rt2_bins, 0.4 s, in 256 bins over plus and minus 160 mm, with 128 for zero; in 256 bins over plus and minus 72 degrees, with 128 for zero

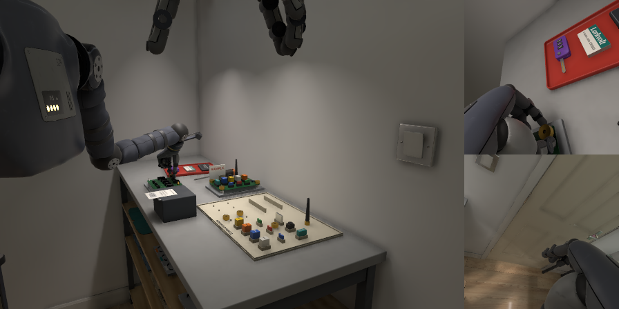R 400 -270 454, 0 0 -100, 100 0 0, 96, tips 15 -12 123, 21 106 124, 4 106 125, -13 107 122, -28 104 102. L 213 747 42, 0 0 -100, 57 -82 0, 8, tips 17 -30 124, 15 -62 125, 7 -44 67, -9 -41 60, -21 -40 55. Base. Camera 390 -574 414, 6 97 -21, 100 -6 0

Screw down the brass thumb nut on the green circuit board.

0 128 128 128 128 128 128 0 128 128 128 128 128 128 128 128 128 128 128 128 128 128 128 128 128 128 128 128 45 255 127 123 126 128 132 126 128 127 126 127 127 126 128 127 126 128 128 128
